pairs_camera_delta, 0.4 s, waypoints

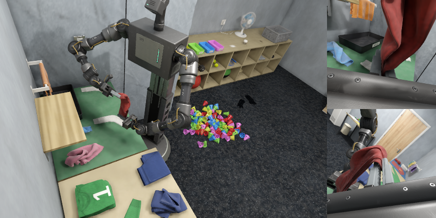R -285 -80 1337, 81 48 -32, -20 -29 -94, 6. L -316 43 1495, -81 -49 32, 56 -51 65, 4. Base. Camera 2058, 15 -71 -69

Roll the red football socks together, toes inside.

R: position x=+1 y=-1 z=+0 rotation rx=+19.0 ry=+11.2 rz=-7.5 grip=-6 | L: position x=+2 y=-7 z=-5 rotation rx=+0.0 ry=+0.1 rz=+0.1 grip=-4 | base forward=+0 left=+0 turn_left=+0.0
